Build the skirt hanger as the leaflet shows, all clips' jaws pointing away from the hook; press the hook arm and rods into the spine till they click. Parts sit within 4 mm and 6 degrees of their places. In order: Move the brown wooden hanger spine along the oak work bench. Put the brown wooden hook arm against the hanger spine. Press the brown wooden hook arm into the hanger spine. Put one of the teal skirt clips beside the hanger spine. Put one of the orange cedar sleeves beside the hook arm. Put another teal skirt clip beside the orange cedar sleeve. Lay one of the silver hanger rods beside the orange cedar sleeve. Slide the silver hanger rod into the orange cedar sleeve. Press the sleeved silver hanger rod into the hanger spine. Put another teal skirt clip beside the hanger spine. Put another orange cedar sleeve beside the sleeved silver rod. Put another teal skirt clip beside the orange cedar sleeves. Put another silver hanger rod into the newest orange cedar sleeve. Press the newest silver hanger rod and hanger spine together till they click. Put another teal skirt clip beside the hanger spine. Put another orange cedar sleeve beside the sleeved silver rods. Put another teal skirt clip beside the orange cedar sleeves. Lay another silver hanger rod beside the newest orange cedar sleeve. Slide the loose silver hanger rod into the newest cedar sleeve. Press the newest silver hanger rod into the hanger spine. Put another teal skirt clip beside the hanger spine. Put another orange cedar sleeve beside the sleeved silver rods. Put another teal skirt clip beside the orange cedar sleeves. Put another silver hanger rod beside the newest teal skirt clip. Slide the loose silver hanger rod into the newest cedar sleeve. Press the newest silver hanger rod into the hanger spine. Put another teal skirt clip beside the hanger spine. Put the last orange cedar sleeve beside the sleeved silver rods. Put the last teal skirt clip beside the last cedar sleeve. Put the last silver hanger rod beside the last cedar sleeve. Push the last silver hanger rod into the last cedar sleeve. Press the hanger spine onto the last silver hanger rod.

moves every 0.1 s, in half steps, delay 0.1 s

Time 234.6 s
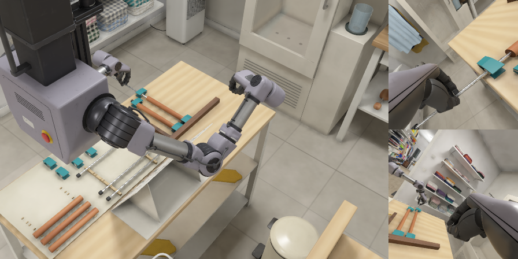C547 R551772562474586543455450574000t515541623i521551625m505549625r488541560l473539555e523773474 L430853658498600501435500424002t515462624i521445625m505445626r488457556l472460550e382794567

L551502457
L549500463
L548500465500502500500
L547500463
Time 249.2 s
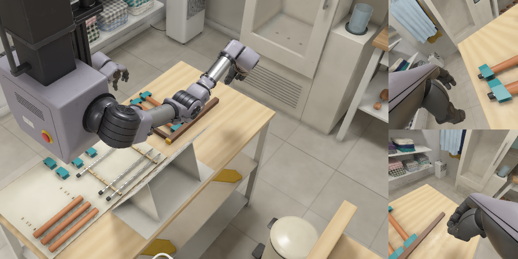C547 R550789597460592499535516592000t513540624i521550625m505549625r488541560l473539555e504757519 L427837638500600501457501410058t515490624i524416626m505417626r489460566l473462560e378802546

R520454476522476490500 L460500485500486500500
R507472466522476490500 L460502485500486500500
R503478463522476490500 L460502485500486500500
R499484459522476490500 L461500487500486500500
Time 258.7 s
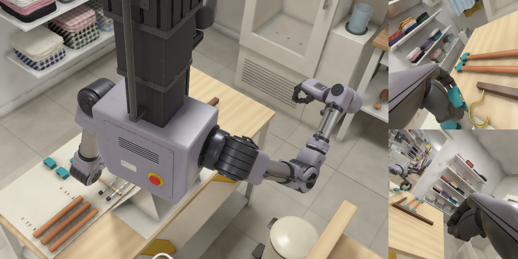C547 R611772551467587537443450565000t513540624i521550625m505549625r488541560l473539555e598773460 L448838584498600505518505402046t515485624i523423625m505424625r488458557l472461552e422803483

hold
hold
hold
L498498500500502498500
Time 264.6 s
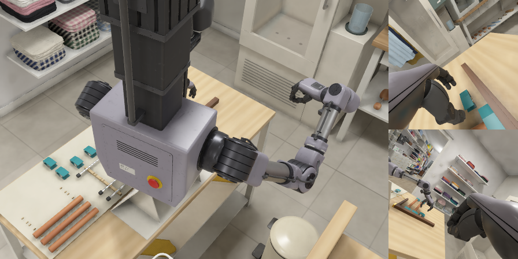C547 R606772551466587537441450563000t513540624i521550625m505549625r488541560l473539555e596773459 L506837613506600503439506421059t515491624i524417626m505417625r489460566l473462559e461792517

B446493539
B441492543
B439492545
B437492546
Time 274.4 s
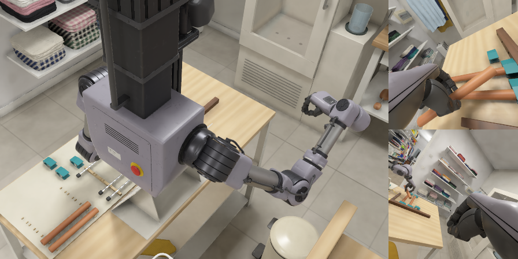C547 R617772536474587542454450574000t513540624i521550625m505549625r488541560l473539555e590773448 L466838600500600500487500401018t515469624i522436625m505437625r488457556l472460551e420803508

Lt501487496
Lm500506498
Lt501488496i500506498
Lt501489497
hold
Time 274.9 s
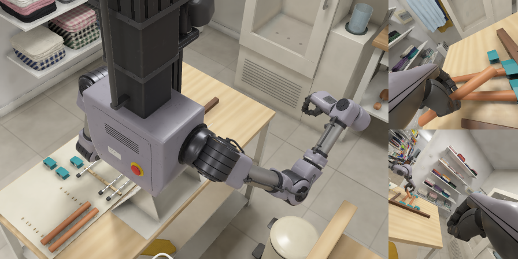C547 R617772536474587542454450574000t513540624i521550625m505549625r488541560l473539555e590773448 L467838601500600500486500401018t515470624i522436625m505436625r488457556l472460551e420803508

L506500508500504500500t501487496
L521500539500518500500t502485496i500507498m500507497
L538498566500530500500
L543496579500536500500
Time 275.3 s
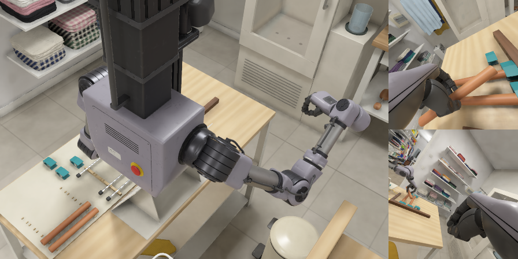C547 R617772536474587542454450574000t513540624i521550625m505549625r488541560l473539555e590773448 L470838606500600500477500403018t515470624i522436625m505437625r488457556l472460551e421803512

L544498575500536500500
L542500571502534499500
L542502571502534499500
L541510574500534500500
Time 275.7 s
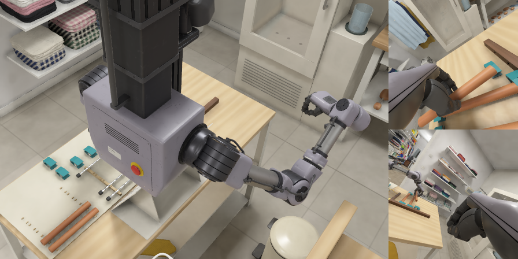C547 R617772536474587542454450574000t513540624i521550625m505549625r488541560l473539555e590773448 L479838623500600500452500412018t515470624i522436625m505437625r488457556l472460551e428799529

L538524566502530499500t501486496
L524552540502520499500
L509566511
L502542499
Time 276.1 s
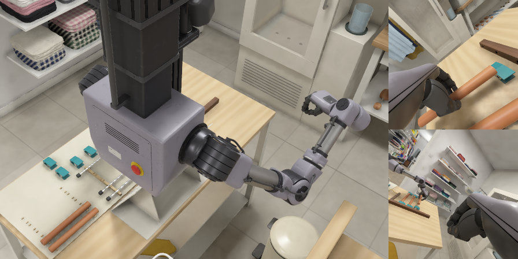C547 R617772536474587542454450574000t513540624i521550625m505549625r488541560l473539555e590773448 L485848634499600500437499423018t515470624i522436625m505437625r488457556l472460551e439793542

hold
L500500500
hold
hold
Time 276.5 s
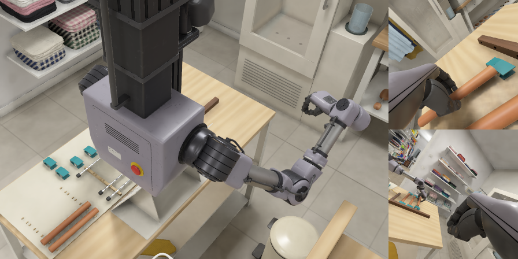C547 R617772536474587542454450574000t513540624i521550625m505549625r488541560l473539555e590773448 L485849634500600500437500422018t515470624i522436625m505437625r488457556l472460551e440794542

hold
L501510502500502500500
L500522500
L507520495
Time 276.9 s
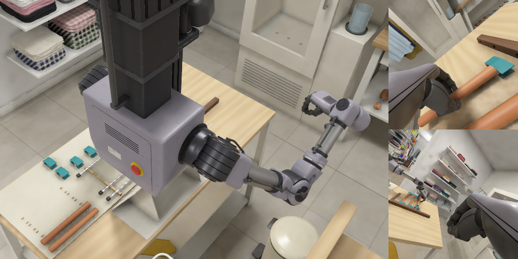C547 R617772536474587542454450574000t513540624i521550625m505549625r488541560l473539555e590773448 L485851634500600500436500423018t515470624i522436625m505437625r488457556l472460551e440794542

L513512490
L520508485
L521504482
L521502482
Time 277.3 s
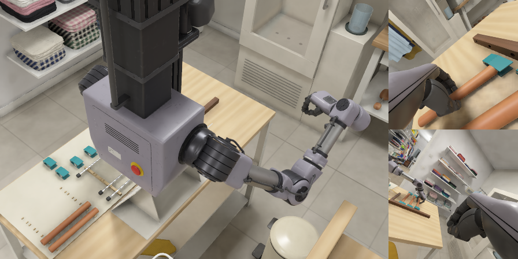C547 R617772536474587542454450574000t513540624i521550625m505549625r488541560l473539555e590773448 L489853632500600500436500423018t515470624i522436625m505437625r488457556l472460551e442794540

L519502483
L511502491
L505502496
hold
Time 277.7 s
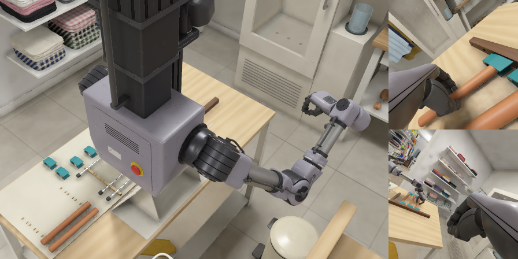C547 R617772536474587542454450574000t513540624i521550625m505549625r488541560l473539555e590773448 L492853629500600500436500423018t515470624i522436625m505437625r488457556l472460551e444795538

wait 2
Lt500493498i500503499m500503499
Lt501500500i500501500m500501500
Lt500501500i500499500m500499500
hold
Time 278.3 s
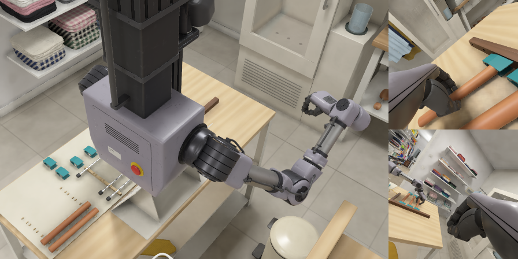C547 R617772536474587542454450574000t513540624i521550625m505549625r488541560l473539555e590773448 L492853629500600500436500423020t515471625i522436625m505436625r488457556l472460551e444795538

L500502500t500500499i500499500m500499500
Lt500501500i500498500m500499500
Lt500503500i500496500m500496500
Lt500503500i500497500m500497500
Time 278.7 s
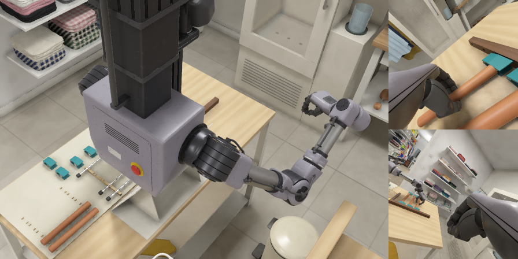C547 R617772536474587542454450574000t513540624i521550625m505549625r488541560l473539555e590773448 L492854629500600500436500423023t515472624i522434625m505435625r488457556l472460551e444795538

Li500499500r500501502l500501502
Lr500501505l501502505
L500482500r500503506l501502506
L500452500i500499500r500502506l500502505
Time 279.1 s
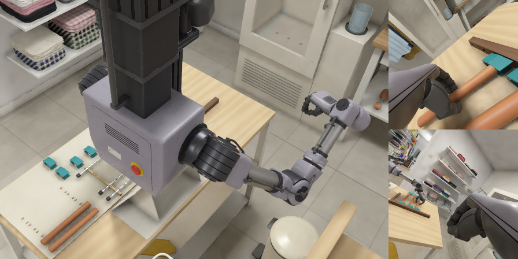C547 R617772536474587542454450574000t513540624i521550625m505549625r488541560l473539555e590773448 L492853629500600500436500423027t515475624i522432625m505432625r488459559l473461554e444795538

L492432491500496500500i500499500r500501505l500501504
L474430476500488500500r500500504
L456448458500478500500l500500502
L439476441500468500500
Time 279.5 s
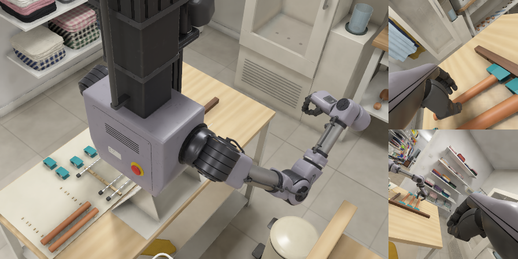C547 R617772536474587542454450574000t513540624i521550625m505549625r488541560l473539555e590773448 L488839626500600501442501419028t515475624i522431625m505432625r489460565l473463559e439797535

L433496431500464500500
L430502430501462502500
L428502431501462502500
L431502432500464500500
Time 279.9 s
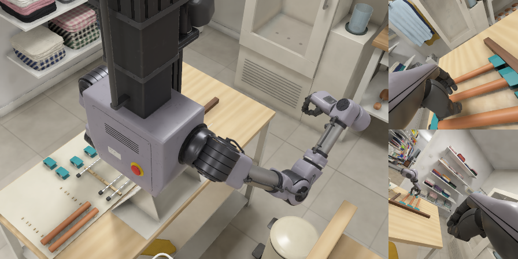C547 R617772536474587542454450574000t513540624i521550625m505549625r488541560l473539555e590773448 L474837611499600502466501406028t515475624i522431625m505432625r489460566l473463559e426802520

L429502433500462500500
L428502431500462500500
L428502429501462502500
L430502430501462502500
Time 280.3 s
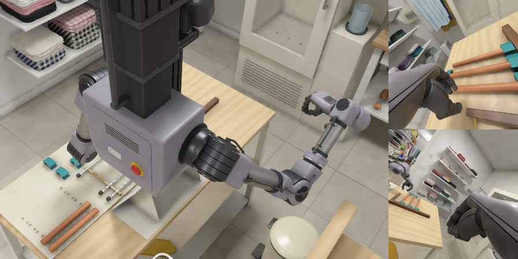C547 R617772536474587542454450574000t513540624i521550625m505549625r488541560l473539555e590773448 L458837596499600502494502400028t515475624i522431625m505432625r489460566l473463559e413801505

L447502449500472500500
L474502476500488500500
hold
hold
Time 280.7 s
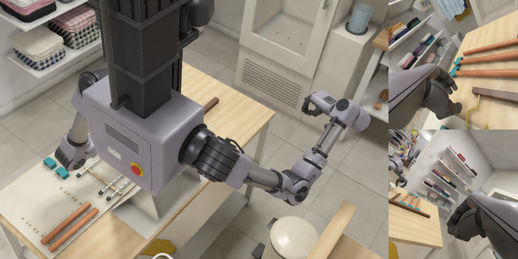C547 R617772536474587542455450574000t513540624i521550625m505549625r488541560l473539555e590773448 L449837587499600503510503401028t515475624i522431625m505432625r489460566l473463559e405799494

hold
hold
hold
L499502498
hold
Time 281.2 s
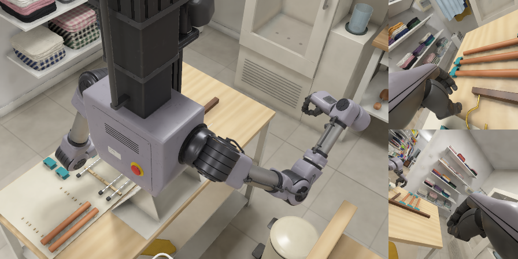C547 R617772536474587542454450574000t513540624i521550625m505549625r488541560l473539555e590773448 L450838587499600503510503401028t515475624i522431625m505432625r489460566l473463559e405799494

hold
hold
L471500473500484500500t500502500i500498500m500497500
L443500444500468500500t500506500i501495500m500494500
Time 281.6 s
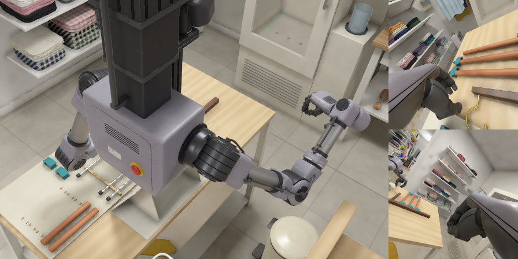C547 R617772536474587542454450574000t513540624i521550625m505549625r488541560l473539555e590773448 L449838587498600503510503401028t515475624i522431625m505432625r489460566l473463559e405799494

L430502430500464500500t500509500i501491500m500491500
L434500433503464501500t500511500i501489500m500489500
L435500437503464501500t500510500i501490500m500490500
L434502435500464500500
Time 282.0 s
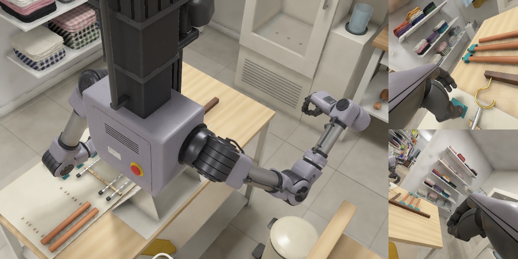C547 R617772536474587542454450574000t513540624i521550625m505549625r488541560l473539555e590773448 L436838573498600503535504406045t515483624i523423625m505423625r489460566l473463559e397793482

L433500436500466500500
L434500435501466502500
L435500437501464502500
L437504436500464500500
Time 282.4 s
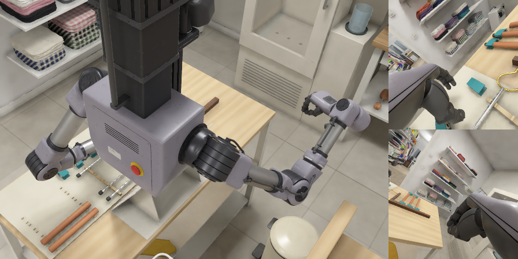C547 R617772536474587542454450574000t513540624i521550625m505549625r488541560l473539555e590773448 L421838558497600504559505419057t515489624i524417625m505417625r489460566l473463559e388784471

L438512442500468500500
L448522451500472500500
L469518470501482502500
L491506489
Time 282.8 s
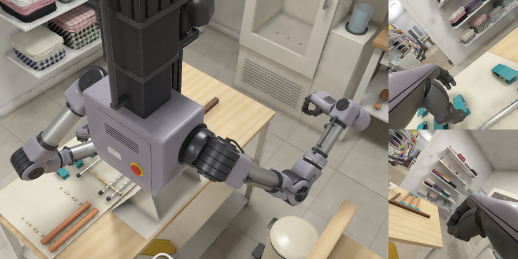C547 R617772536474587542454450574000t513540624i521550625m505549625r488541560l473539555e590773448 L408840546496600503577505436057t515489624i524417625m505417625r489460566l473463559e381774465

hold
hold
hold
hold
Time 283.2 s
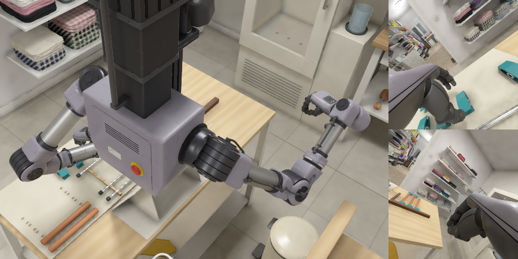C547 R617772536474587542454450574000t513540624i521550625m505549625r488541560l473539555e590773448 L407841544495600503579506438057t515489624i524417625m505417625r489460566l473463559e381774464

hold
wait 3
L501522502499500498500
L498542501
L498548501
